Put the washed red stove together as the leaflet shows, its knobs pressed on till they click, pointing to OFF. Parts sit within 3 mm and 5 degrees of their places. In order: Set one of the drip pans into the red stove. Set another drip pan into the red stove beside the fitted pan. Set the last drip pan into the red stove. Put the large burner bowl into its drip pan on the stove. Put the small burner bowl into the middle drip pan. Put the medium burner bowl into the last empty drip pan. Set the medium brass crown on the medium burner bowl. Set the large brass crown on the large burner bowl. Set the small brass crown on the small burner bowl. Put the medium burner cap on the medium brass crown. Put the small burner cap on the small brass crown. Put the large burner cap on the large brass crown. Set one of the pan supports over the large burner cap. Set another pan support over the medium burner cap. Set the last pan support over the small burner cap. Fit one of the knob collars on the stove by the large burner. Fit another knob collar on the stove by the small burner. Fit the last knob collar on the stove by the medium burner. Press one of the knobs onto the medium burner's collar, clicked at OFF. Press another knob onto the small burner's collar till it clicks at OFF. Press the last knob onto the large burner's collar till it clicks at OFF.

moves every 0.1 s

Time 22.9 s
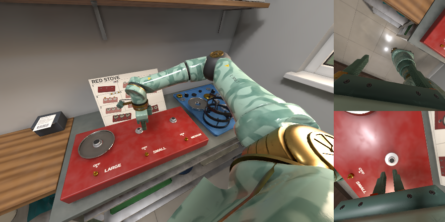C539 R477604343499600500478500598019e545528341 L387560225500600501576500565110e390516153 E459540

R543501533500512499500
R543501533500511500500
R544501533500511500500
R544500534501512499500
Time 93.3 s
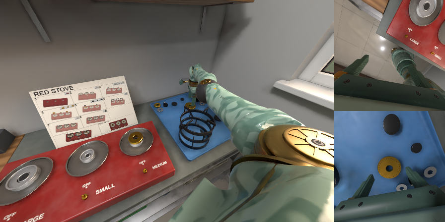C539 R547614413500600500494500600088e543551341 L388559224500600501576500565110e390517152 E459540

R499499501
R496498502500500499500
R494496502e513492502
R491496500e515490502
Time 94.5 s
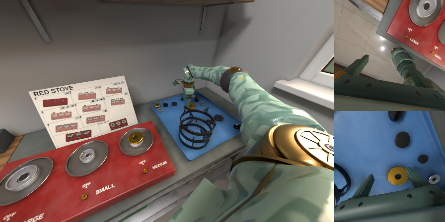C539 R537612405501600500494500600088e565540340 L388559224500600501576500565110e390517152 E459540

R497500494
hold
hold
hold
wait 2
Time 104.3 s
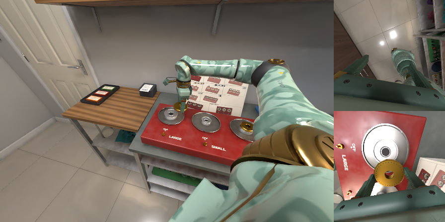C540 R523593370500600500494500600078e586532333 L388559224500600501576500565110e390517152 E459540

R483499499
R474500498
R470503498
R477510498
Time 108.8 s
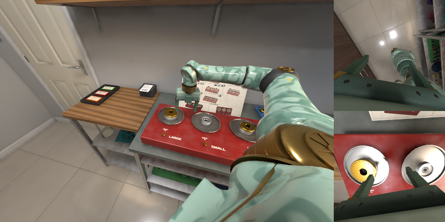C539 R529597365500600500600500494088e593537329 L387560224500600501576500565110e390517152 E459540

hold
R503500499500508499500
R506500498500516499500
R508500498499519500500
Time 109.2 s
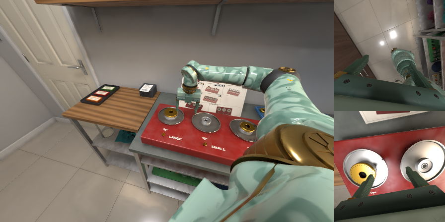C539 R531597364501600500598499479088e593537329 L387560224500600501576500565110e390517152 E459540

R508500498500519500500
R507500498500519500500
R507499498500519500500
R507499498500519500500
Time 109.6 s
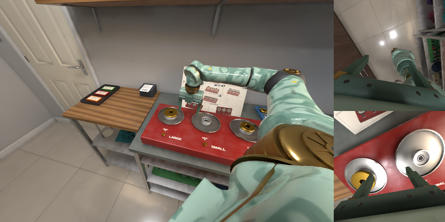C539 R534597364500600500588500453088e596538327 L387560224500600501576500565110e390517152 E459540

R507500498500519500500
R507500498500519500500
R507500499500519500500
R507500499500519500500
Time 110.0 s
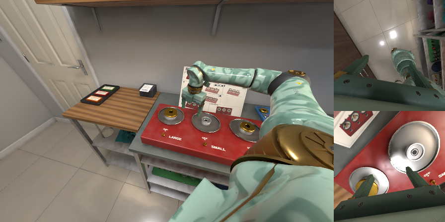C539 R537597363500600500571500430088e598538325 L387560224500600501576500565110e390517152 E459540

R507500498500519500500
R507499498500519500500
R507499498500519500500
R507499498500519500500
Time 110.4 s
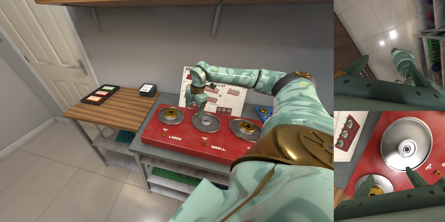C539 R539597363500600500551500414088e600538323 L387560224500600501576500565110e390517152 E459540

R507500498500519500500
R508500498500519500500
R508500498500519500500
R507499498500519500500
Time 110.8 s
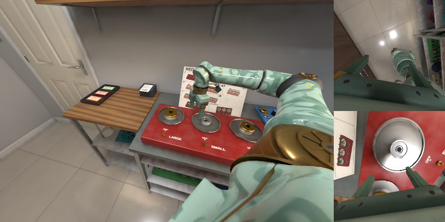C539 R543597362500600500522500402088e603539321 L387560224500600501576500565110e390517152 E459540

R506499498500519500500
R507500498500519500500
R508500498500519500500
R508500498500520500500
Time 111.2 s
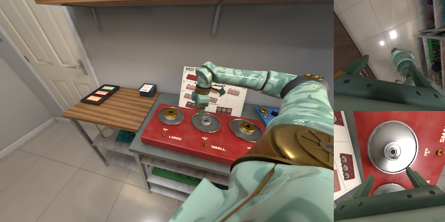C539 R546597361500600500493500400088e605539319 L387560224500600501576500565110e390517152 E459540

R509500498500519500500
R512499498500516500500
R513499497500512500500e508503491
R509500498500506500500e505503494
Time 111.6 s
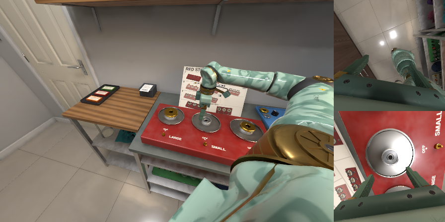C539 R550596360500600500472500404088e608538316 L388559224500600501576500565110e390516152 E459540

R503500499500502500500e502502498
Re500500499
hold
hold
hold
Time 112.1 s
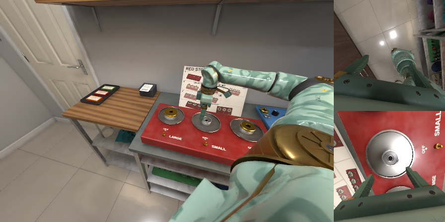C539 R551596360500600500471500404088e608539315 L388559224500600501576500565110e390516152 E459540

B498498500
B495495500
B492491500
B488487500
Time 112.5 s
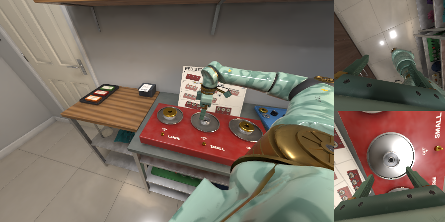C539 R551596360500600500471500404088e609539316 L388559224500600501576500565110e390516152 E459540

B484484500
B481481500
B479478500
B476475500
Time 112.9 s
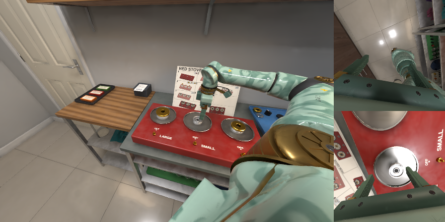C539 R551596360500600500471500404088e609539316 L388559224500600501576500565110e390516152 E459540

B473472500
B471469500
B469467500
B468466500
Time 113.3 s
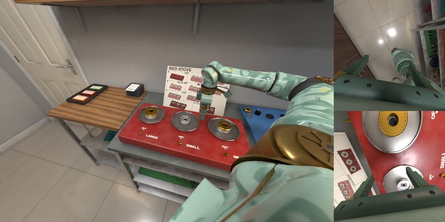C539 R551596360500600500471500404088e608539316 L388559224500600501576500565110e390516152 E459540

B466464500
B465463500
B464463500
B464462500
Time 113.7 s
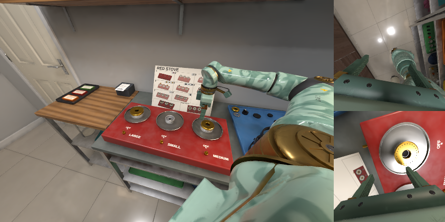C539 R551596360500600500471500404088e608539315 L388559224500600501576500565110e390516152 E459540

B464462500
B465463500
B465464500
B467465500
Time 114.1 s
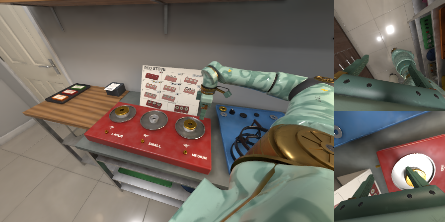C540 R551596360500600500471500404088e608539315 L388559224500600501576500565110e390516152 E459540

B468466500
B469468500
B471470500
B473472500
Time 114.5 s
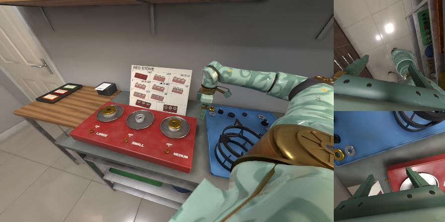C539 R551596360500600500471500404088e608539315 L388559224500600501576500565110e390516152 E459540

B476475500
B479478500
B483482500
B486485500
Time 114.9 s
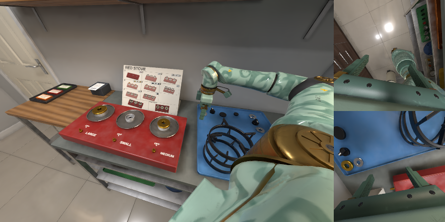C539 R551596360500600500471500404088e608539315 L388559224500600501576500565110e389516152 E459540

B489488500
B492492500
B496496500
hold
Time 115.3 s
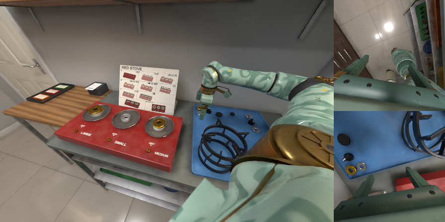C539 R551596360500600500471500404088e608539315 L388559224500600501576500565110e389516152 E459540

hold
hold
hold
hold
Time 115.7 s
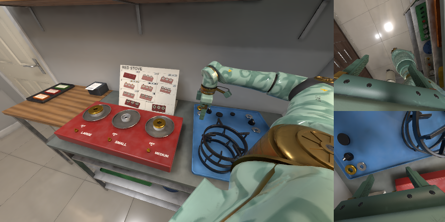C539 R551596360500600500471500404088e608539315 L388559224500600501576500565110e390516152 E459540

hold
hold
R503503508500502500500
R506506517500505500500
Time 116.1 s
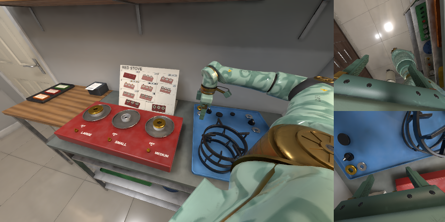C539 R551596361500600500470500405088e608539316 L388559224500600501576500565110e390516152 E459540

R508509524500511500500
R509510527500516500500
R510511529500518500500
R510510528500518500500
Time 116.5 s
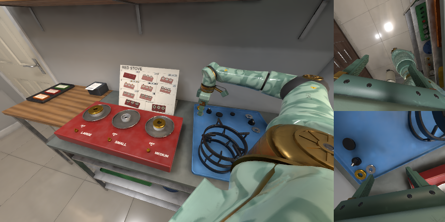C539 R555601372500600499451500413088e604539320 L388559224500600501576500565110e390516152 E459540

R509510528501518500500
R509510528501518500500
R509510528501518500500
R509510528501518500500
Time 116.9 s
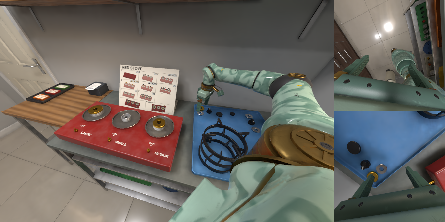C539 R559605384500600500430500429088e599540325 L388559224500600501576500565110e390516152 E459540

R510510528500518500500
R510510529500518500500
R510510529501518500500
R509510528501517500500
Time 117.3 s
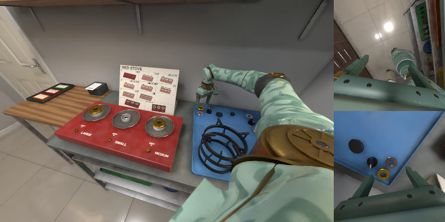C539 R563610397500600499413499450088e590542331 L388559224500600501576500565110e390516152 E459540

R508509524501512500500
R506506519501506499500
R504503511
hold
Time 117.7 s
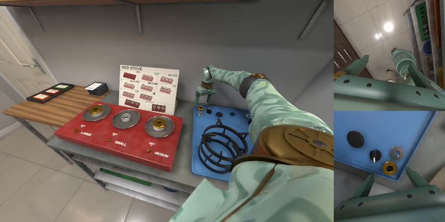C540 R565613405500600500408500460088e581544335 L388559224500600501576500565110e390516152 E459540

hold
hold
R499507500500503500472
R497515500500505500500
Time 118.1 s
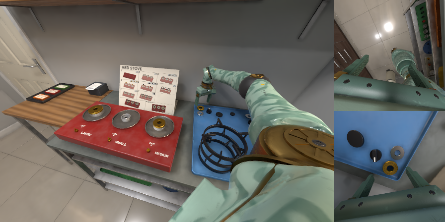C539 R565613405500600500408500461088e581545335 L388559224500600501576500565110e390516152 E459540

R497520500500504500500
R499520500
R501517500500501501500
R500512500
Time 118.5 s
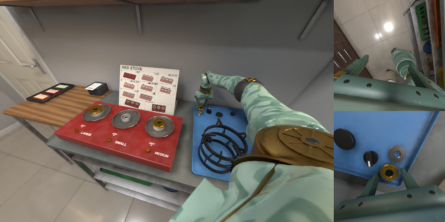C539 R565622405500600500406500465060e578549336 L388559224500600501576500565110e390516152 E459540

R500506500
hold
hold
hold
R500499500500500500460
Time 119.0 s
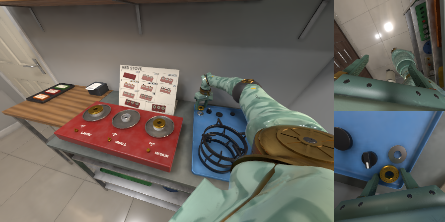C539 R565624405499600500406499465060e577550336 L388559224500600501576500565110e390516152 E459540

R500499500500500500460
R500499500500500500460
R500499499501500500490
R500495499500500500490
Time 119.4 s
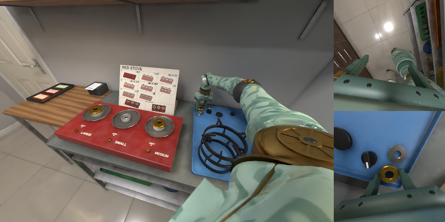C540 R565624405500600500406500465051e578550336 L388559224500600501576500565110e390516152 E459540

R501486499500500500490
R497476496
R492468490500499500500
R482469481500495500500
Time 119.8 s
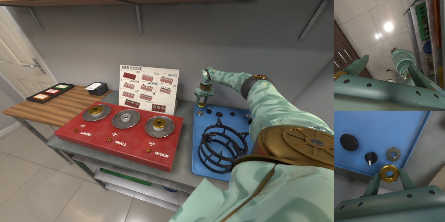C540 R562613402500600501407500464051e583545334 L388559224500600501576500565110e390516152 E459540

R470478472500490500500
R463485469499485500500e512490495
R460488470499482500500
R461489474499481500500
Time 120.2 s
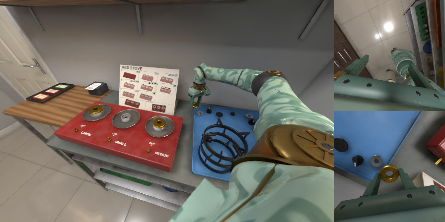C539 R547607390500600501417501445051e589540331 L388558224500600501576500565110e390516152 E459540

R461490476499480500500
R460490478499480500500
R459490480500481500500
R459490481500481501500
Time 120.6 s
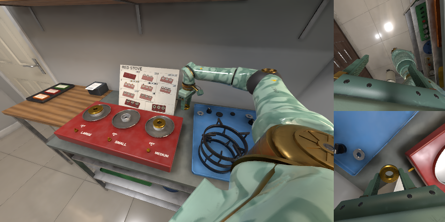C539 R530603381500600501436501423051e586540333 L388558224500600501576500565110e390516152 E459540

R458491481500481501500
R458492483499481500500
R458492484500481500500
R457492485500481500500e473493509
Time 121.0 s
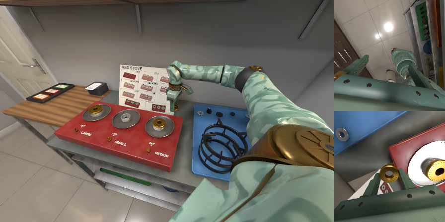C540 R512599374500600500460500408051e576539337 L388558224500600501576500565110e390516152 E459540

R457492485500481500500
R457492486500481500500
R456493486500480500500
R456494487500481501500
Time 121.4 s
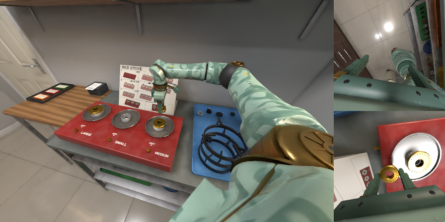C540 R493597368501600500488500401051e562536341 L388559224500600501576500565110e390516152 E459540

R456496488500481501500
R457497488500481500500
R456497488500481500500
R456496489500481501500
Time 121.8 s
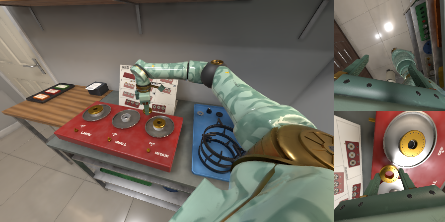C539 R474595363501600500516500401051e546535342 L388559224500600501576500565110e390516152 E459540

R455496489500481501500
R456496490501481500500
R455496490501481500500
R454496490500482501500
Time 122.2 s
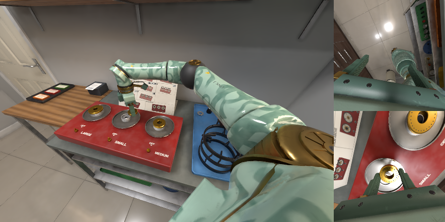C539 R455594359501600500543499410051e527534338 L388559224500600501576500565110e390516152 E459540

R452496490500485501500
R458497491501490501500
R468497493
R481498497501499500500
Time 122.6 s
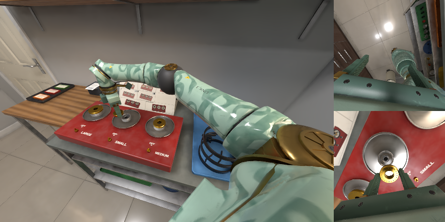C539 R439593356500600500554500416051e508534330 L388559224500600501576500565110e390516152 E459540

hold
hold
R501499500
hold
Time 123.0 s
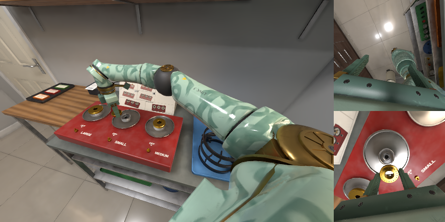C540 R438593356500600501554500416051e505535328 L388559224500600501576500565110e390516152 E459540

R503499501
R509499506
R515501510
R519505513
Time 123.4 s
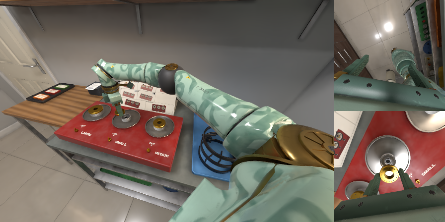C539 R441593358500600501554500416051e508535330 L388559224500600501576500565110e390516152 E459540

R516511510
R509515505
R503515502
R500511500
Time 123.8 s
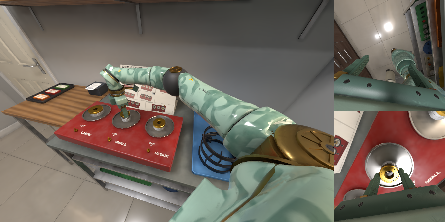C539 R446600361500600500554500416051e512538332 L388559224500600501576500565110e390516152 E459540

R500509500
R500508500
R501506499
hold
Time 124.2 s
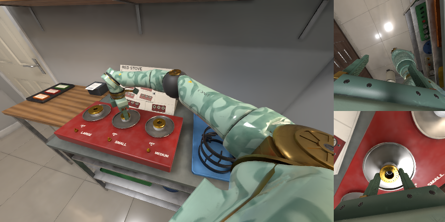C539 R446603361500600500554500416051e512540332 L388559224500600501576500565110e390516152 E459540

hold
R500501500
hold
hold
R500499500
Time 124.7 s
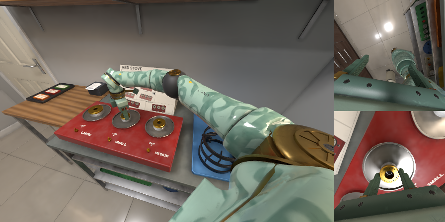C539 R445603361500600500554500416051e511540332 L388559224500600501576500565110e390516152 E459540

hold
hold
hold
R501500500500500500510
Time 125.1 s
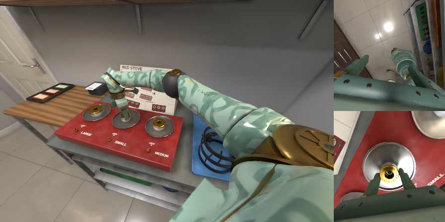C539 R445603361500600500554500416056e512540332 L388559224500600501576500565110e390516152 E459540

R501500500500500500509
hold
R500499499
R500496499
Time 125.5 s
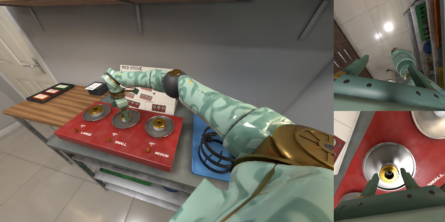C539 R446603361500600500554500416060e512540332 L388559224500600501576500565110e390516152 E459540

R500489500
R504483501
R513481502
R526483504
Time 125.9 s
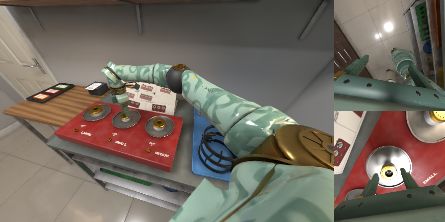C539 R448597362500600501554500416060e515536334 L388559224500600501576500565110e390516152 E459540

R540492507
R550499509499499500500
R555503509
R556503509500499500500
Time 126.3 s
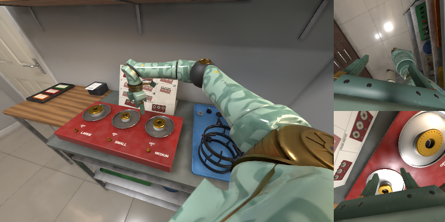C540 R470596365500600500555500416060e535534340 L388559224500600501576500565110e390516152 E459540

R556503509500499500500
R556503510
R556504510499499500500
R555505510499498499500
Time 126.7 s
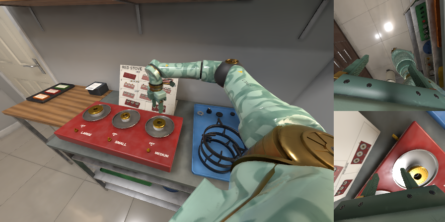C539 R493597370499600500556501417060e558534341 L388559224500600501576500565110e390516152 E459540

R555507510
R555508509500499500500
R555509509500499500500
R555509510
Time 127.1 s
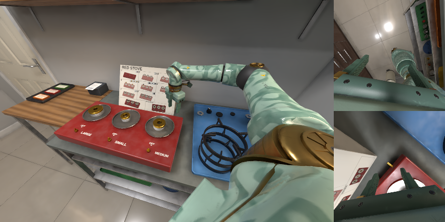C539 R516601374499600500558500418060e577536337 L388559224500600501576500565110e390516152 E459540

R555509510500499499500
R554508509
R554508509500499500500
R554508509500499500500
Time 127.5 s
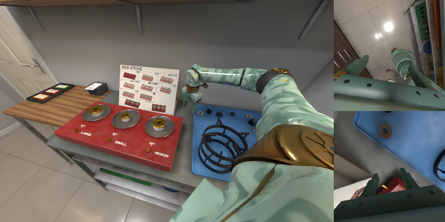C539 R540604378499600500559500419060e591538330 L388559224500600501576500565110e390516152 E459540

R554508509
R555508510500499499500
R554509510
R553508509500499500500
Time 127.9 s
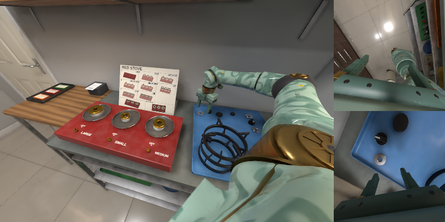C539 R563608382500600500560500420060e601540323 L388559224500600501576500565110e390516152 E459540

R554508509500499500500
R554508509
R552508509501499499500
R544507508
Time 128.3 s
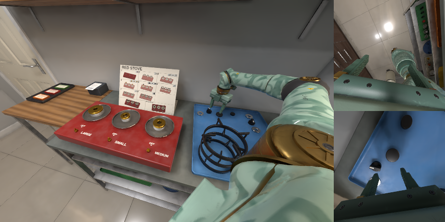C539 R585612386500600500562500421060e606540318 L388559224500600501576500565110e390516152 E459540

R533505506
R521503504
R509501501
hold
